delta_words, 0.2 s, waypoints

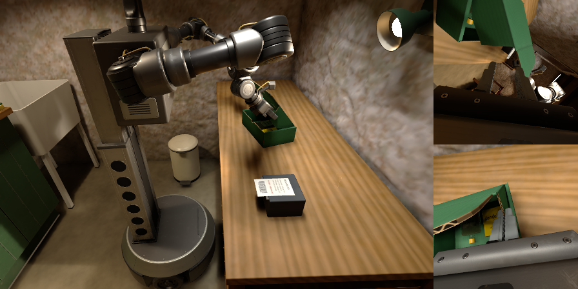R 234 449 868, 69 69 21, 26 4 -96, 2. L 144 384 1109, 21 43 -88, 40 -86 -33, 36. Base. Camera 598, -1 56 83, 100 2 0

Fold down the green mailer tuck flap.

R right 1 down 1 tipaway 0 close 2 L right 4 up 6 near 4 tipnear 19 cw 1 tipleft 9 open 3 B500500500
